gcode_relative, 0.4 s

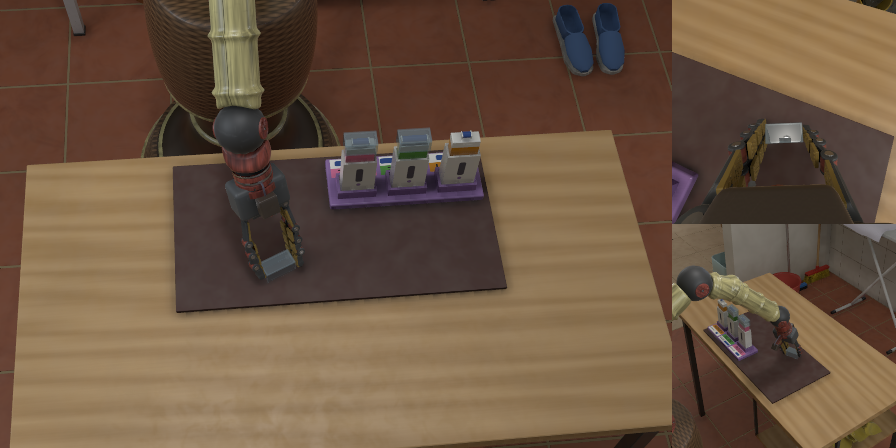R 708 -31 862, 38 12 -92, 30 -95 0, 55. Camera 1551 -171 2442, -49 14 -86, 21 98 4

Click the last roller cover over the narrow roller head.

G91 G1 X-0.2 Y-0.7 Z60.2 A0.0 B0.0 C-1.9 S47.2
